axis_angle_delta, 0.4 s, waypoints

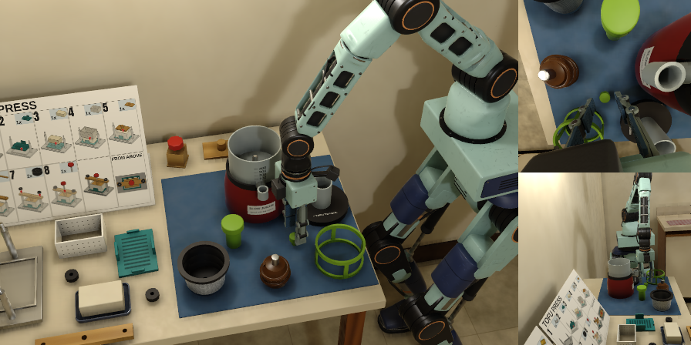R 466 35 61, 0 1 -100, 9 -100 -1, 46. Camera 837 1043 1320, -19 -68 -71, -96 29 -2

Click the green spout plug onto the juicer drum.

position: 0.1 -0.1 -1.8; rotation: -0.25 -0.97 0.06 0.5; gripper: 1.5
